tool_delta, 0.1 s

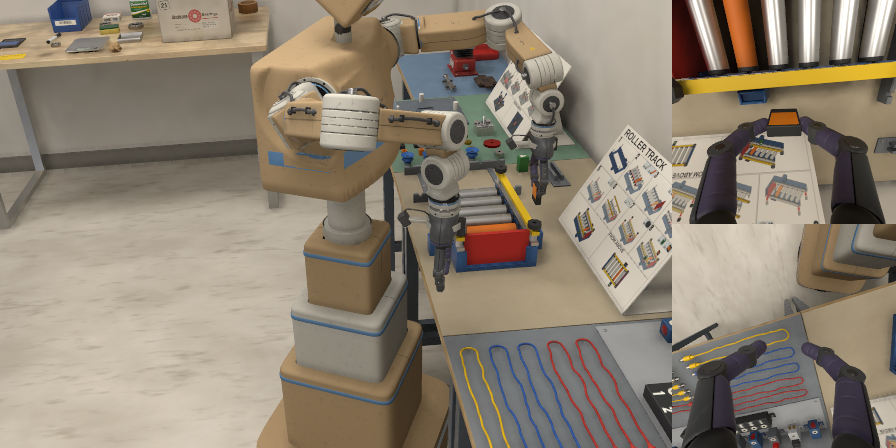R 166 809 1169, 0 100 0, 29 0 96, 40, tips 0 -29 146, 0 28 146. L 462 861 1618, 0 100 1, -2 -1 100, 31, tips 0 24 145, 0 -24 146. Base. Camera 995, -3 50 86, 100 5 0

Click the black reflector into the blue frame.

R500499500500500500501t500500500i500499500 L510456509500499497485t500475490i500539481 B500500500
